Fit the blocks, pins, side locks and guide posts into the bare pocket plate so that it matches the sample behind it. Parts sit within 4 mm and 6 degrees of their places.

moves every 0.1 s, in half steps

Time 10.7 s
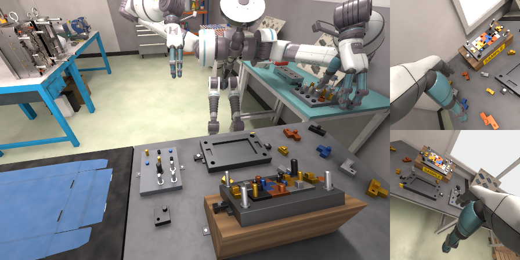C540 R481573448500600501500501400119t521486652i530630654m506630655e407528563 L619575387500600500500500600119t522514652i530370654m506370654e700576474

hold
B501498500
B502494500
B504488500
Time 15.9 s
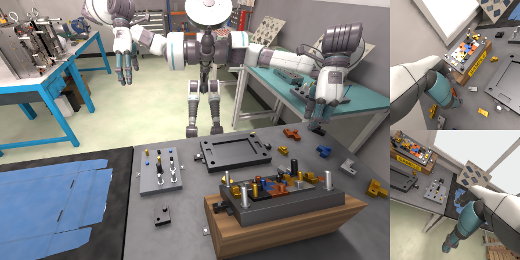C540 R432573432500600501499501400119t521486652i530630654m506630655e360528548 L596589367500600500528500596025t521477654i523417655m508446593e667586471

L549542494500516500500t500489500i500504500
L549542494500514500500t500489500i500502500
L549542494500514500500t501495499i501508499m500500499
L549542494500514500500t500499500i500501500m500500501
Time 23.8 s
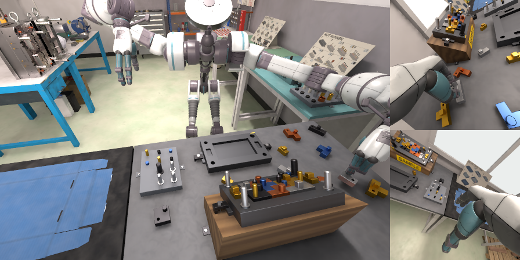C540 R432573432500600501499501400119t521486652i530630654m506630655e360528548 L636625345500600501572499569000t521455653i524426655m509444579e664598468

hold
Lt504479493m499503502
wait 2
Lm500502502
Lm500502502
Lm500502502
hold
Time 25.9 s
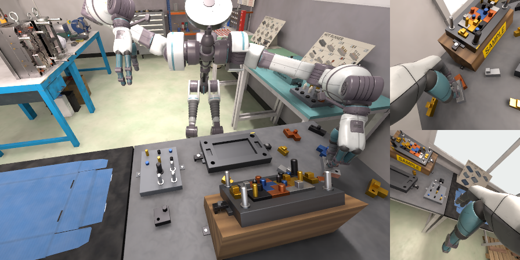C540 R432573432500600501499501400119t521486652i530630654m506630655e360528548 L619621351500600499525501597000t521455653i524426655m508450584e671597478

L458480514500462500500
L459482516500462500500
L459484516498462501500
L458484514498462501500
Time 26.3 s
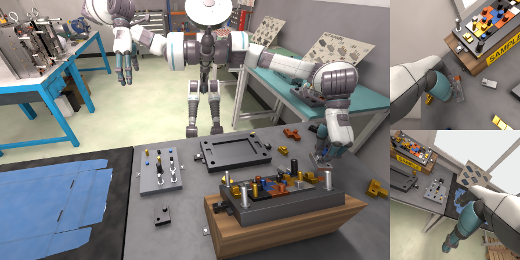C540 R432573432500600501499501400119t521486652i530630654m506630655e360528548 L609618355500600498494502600000t521455653i524426655m508450584e670596476

L456484515500462500500
L456484515500462500500
L459486516500462500500
L459488516501462497500
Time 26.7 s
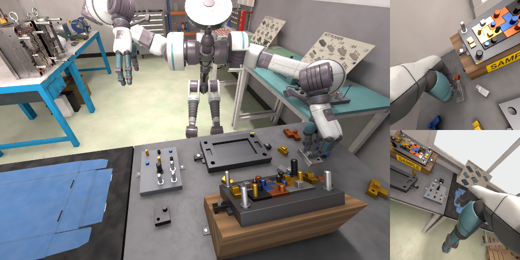C540 R432573432500600501499501400119t521486652i530630654m506630655e360528548 L601615358500600498467502594000t521455653i524426655m508450584e665595470

L459490516501462497500e467490458
L456494515499462498500e462490456
L456494515500462500500e457496453
L456496515502462499500e454496452
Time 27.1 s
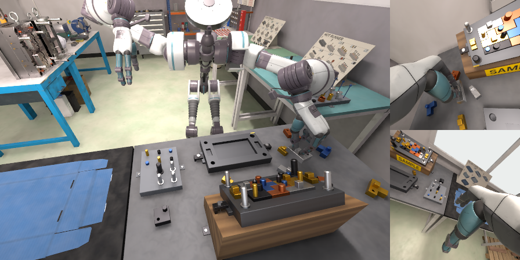C540 R432573432500600501499501400119t521486652i530630654m506630655e360528548 L592614361500600497442502581000t521455653i524426655m508450584e658595461

L458498514501462497500e458482455
L456500515501462497500e458462457
L456500515502460499500e462450462
L459500516502460499500e458444461
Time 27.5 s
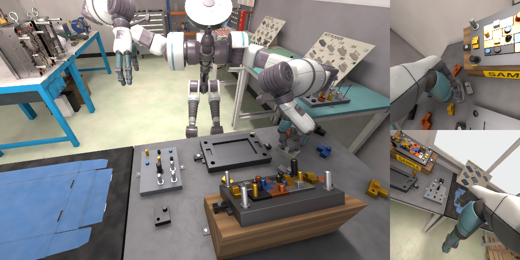C540 R432573432500600501499501400119t521486652i530630654m506630655e360528548 L583615364501600498421502562000t521455653i524426655m508450584e650589453

L458502514502462499500e459426467
L456504515502464499500e456408470
L458502514501462497500e454398475
L459504516499462498500e447404473
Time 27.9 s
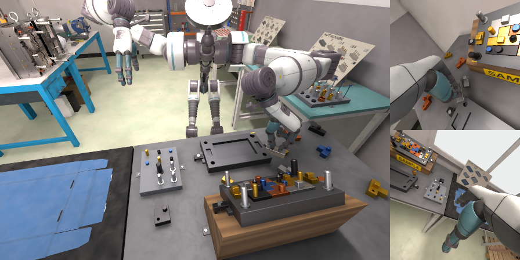C540 R432573432500600501499501400119t521486652i530630654m506630655e360528548 L575616367503600499407503538000t521455653i524426655m508450584e641571447

Re500502500 L458504514500462500500e441418475
L459506516502462499500e437432475
L458504514502460499500e435438477
L458504514500462500500e434444478
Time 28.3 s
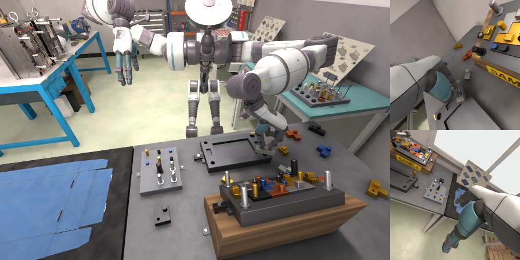C540 R432573432500600501499501400119t521486652i530630654m506630655e360528548 L566618370503600499401503510000t521455653i524426655m508450584e629556442

L456506515500462500500e434456478
L459502516502462499500e439466480
L461504515502464499500e442470484
L464502512502468499500e445470487
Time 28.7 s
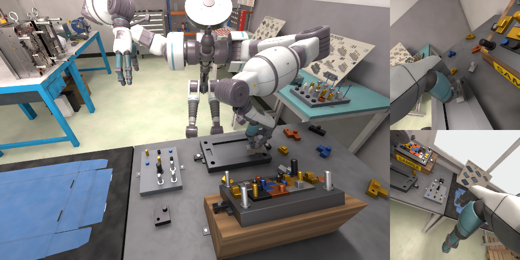C540 R432573432500600501499501400119t521486652i530630654m506630655e360528548 L558620373503600500401503483000t521455653i524426655m508450584e616548439

L468500511502472499500e451470491
L475498508502478499500e460474494
L485498505500484500500e472480497
L491498503500492500500e482480502
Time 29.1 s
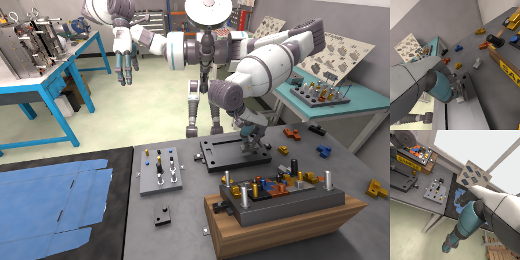C540 R432573432500600501499501400119t521486652i530630654m506630655e360528548 L553620375503600501405504469000t521455653i524426655m508450584e608543437

L497500503500496500500e486482503
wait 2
L500496500
L500496500
hold
